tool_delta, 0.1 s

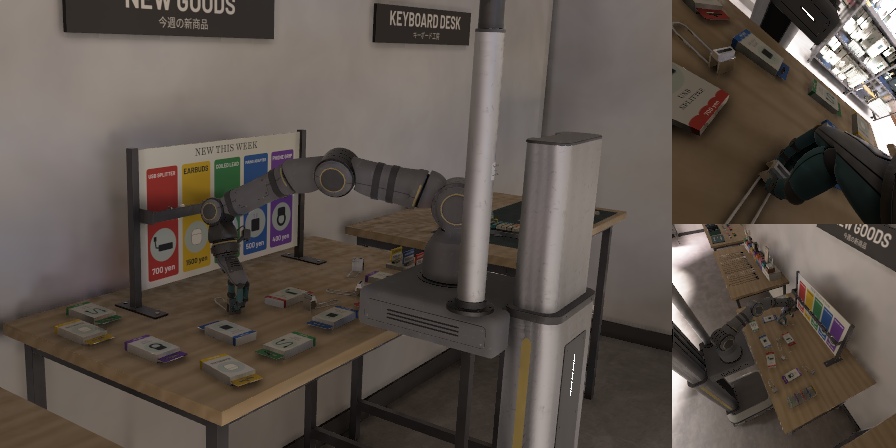R -213 599 1746, -13 97 20, 55 24 -80, 14, tips 13 25 104, 18 51 105, 3 51 105. Base. Camera 622, 1 22 97, 100 -3 0

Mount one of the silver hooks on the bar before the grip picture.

R499508497501501503486t501511497i500493498m500496498 B500500500
